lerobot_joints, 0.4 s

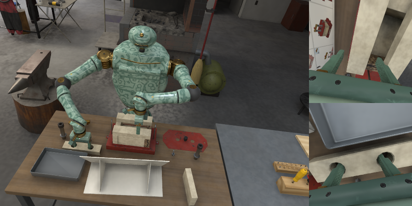R joints 78 47 -89 87 101 -87 67, 522 -292 24, 1 0 -100, -1 -100 0, 78. L joints 105 19 -97 100 125 -102 23, 461 43 192, 1 1 -100, -100 -1 -1, 78. Torso joints 286. Base. Camera 1342 90 1108, -78 2 -63, -6 99 10
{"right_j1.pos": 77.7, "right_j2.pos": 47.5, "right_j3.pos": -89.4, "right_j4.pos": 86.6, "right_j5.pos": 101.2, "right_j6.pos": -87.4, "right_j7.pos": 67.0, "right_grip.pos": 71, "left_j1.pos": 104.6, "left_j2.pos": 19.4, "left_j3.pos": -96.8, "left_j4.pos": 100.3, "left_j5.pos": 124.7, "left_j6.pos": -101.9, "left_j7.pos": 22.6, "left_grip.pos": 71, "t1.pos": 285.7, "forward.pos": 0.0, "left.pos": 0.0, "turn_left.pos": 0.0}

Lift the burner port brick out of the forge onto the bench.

{"right_j1.pos": 77.2, "right_j2.pos": 47.4, "right_j3.pos": -89.3, "right_j4.pos": 86.4, "right_j5.pos": 100.9, "right_j6.pos": -86.7, "right_j7.pos": 66.1, "right_grip.pos": 62, "left_j1.pos": 101.3, "left_j2.pos": 12.4, "left_j3.pos": -97.5, "left_j4.pos": 94.4, "left_j5.pos": 121.9, "left_j6.pos": -100.1, "left_j7.pos": 22.5, "left_grip.pos": 71, "t1.pos": 285.4, "forward.pos": 0.0, "left.pos": -0.1, "turn_left.pos": 0.0}
